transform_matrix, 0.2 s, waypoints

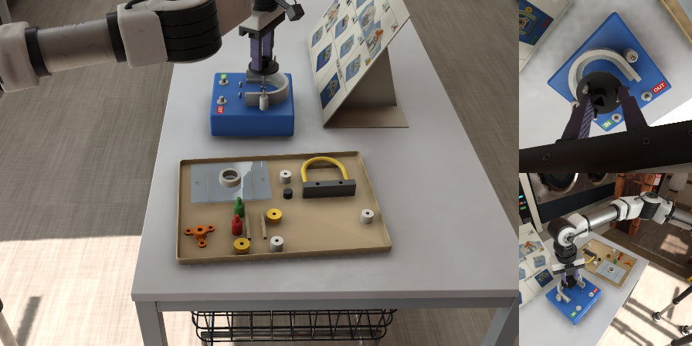R 781 301 145, -1 0 -100, -67 -74 0, 35. Base. Camera 534 -769 750, 17 75 -64, 98 -22 0
matrix: 0.742 -0.671 -0.009 0.781 -0.671 -0.742 0.004 0.301 -0.009 0.003 -1.000 0.145; gripper: 0.035
base: 0.000 0.000 0.000

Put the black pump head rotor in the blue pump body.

matrix: 0.742 -0.671 -0.007 0.781 -0.671 -0.742 0.006 0.300 -0.009 0.001 -1.000 0.142; gripper: 0.000
